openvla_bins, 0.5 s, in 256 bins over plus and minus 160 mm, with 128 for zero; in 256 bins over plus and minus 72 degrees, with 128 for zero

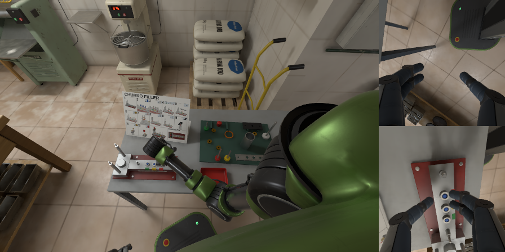R -151 189 877, -3 68 73, -3 73 -68, 30, tips 0 -25 146, 12 22 146, -12 22 147. L -241 552 636, -11 36 93, 38 88 -29, 70, tips 0 44 145, 12 -43 147, -12 -43 147. Base. Head -28 54. Camera 1736, 0 -58 -81

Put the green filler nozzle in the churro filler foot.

195 65 133 127 131 131 50 128 128 128 128 128 128 128 127 128 128 128 128 128 128 128 142 128 128 128 128 128 128 128 128 128 128 128 128 128 128
